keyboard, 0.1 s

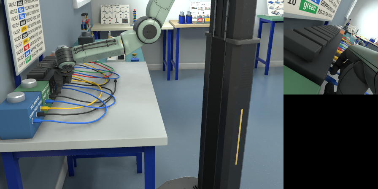R -389 458 1329, -24 95 22, -10 -24 96, 13, tips 22 33 129, 23 77 131, 8 53 83, -14 50 73. Base. Camera 1357, 0 35 94, 100 1 0

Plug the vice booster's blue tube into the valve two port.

> d9 f1 e1 l1 x3 middle 0 0 1 ring 0 -1 1
